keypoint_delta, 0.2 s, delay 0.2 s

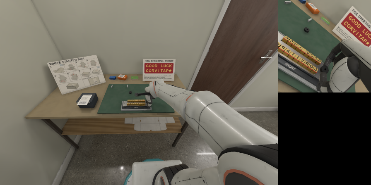R 74 541 522, 1 100 4, -4 -4 100, 9, tips 25 44 154, 25 86 157, 9 64 89, -14 60 80, -31 60 72. Base. Head -3 40. Camera 590, 0 64 77, 100 0 0

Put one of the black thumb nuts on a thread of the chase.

R500503499499499509502500491t501508497i501492496m500500500r500500500l501500500 B500500500
